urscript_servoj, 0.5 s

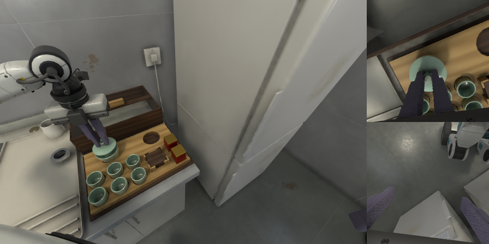R joints 6 109 19 135 121 -92 48, 270 -320 1000, 0 0 -100, 0 100 0, 128. L joints 69 76 -59 120 -90 101 73, 372 353 902, 1 1 -100, 51 -86 0, 15. Torso joints 302. Base. Camera 150 19 1275, 70 17 -69, 23 -97 0
servoj([0.1014, 1.9062, 0.3230, 2.3645, 2.1065, -1.6135, 0.8452]) # right
rq_move(0) # right
servoj([1.1992, 1.3196, -1.0354, 2.0895, -1.5720, 1.7652, 1.2771]) # left
rq_move(226) # left
set_torso([0.302])
set_base([0.000, 0.000, 0.0000])

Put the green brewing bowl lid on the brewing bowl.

servoj([0.1022, 1.9053, 0.3225, 2.3646, 2.1063, -1.6141, 0.8453]) # right
servoj([1.1748, 1.3305, -1.0460, 2.0979, -1.5893, 1.7332, 1.2641]) # left
rq_move(255) # left
set_base([0.000, 0.000, -0.0001])
